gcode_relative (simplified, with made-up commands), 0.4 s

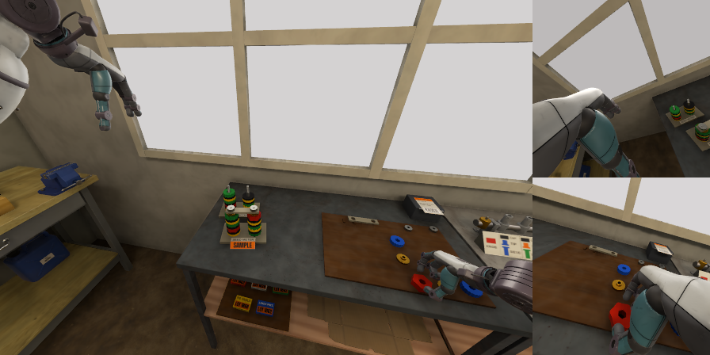R 592 -470 41, 7 28 -96, 97 -23 0, 34, tips 23 21 139, 23 96 141, 9 54 93. L 669 461 530, 0 0 -100, -99 -17 0, 119, tips 22 14 152, 30 -130 154, 6 -130 154. Base. Camera 173 9 661, 85 9 -52, 10 -99 0

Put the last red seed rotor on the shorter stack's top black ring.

T1 G91 G1 X1.5 Y-0.7 Z-11.3 A0.0 B0.0 C0.0 S33.2
T1 M100 (thumb) 0.3 1.5 -1.6
T1 M100 (index) 0.5 -1.0 -1.5
